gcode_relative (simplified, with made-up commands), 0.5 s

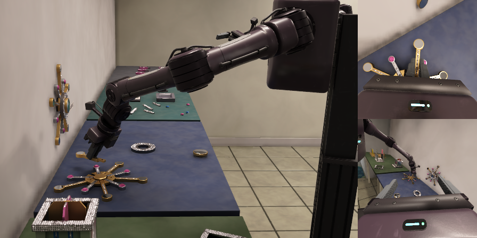R 330 -345 398, 40 91 -7, 85 -35 39, 110. L 662 226 63, 52 -16 -84, -28 -96 0, 10. Base. Camera 36 1344 539, 28 -92 -27, -96 -29 3

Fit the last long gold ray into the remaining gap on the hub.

T1 G91 G1 X0.2 Y0.4 Z0.0
T2 G91 G1 X18.0 Y23.7 Z-27.6 A0.3 B-0.1 C-2.0 S0.1
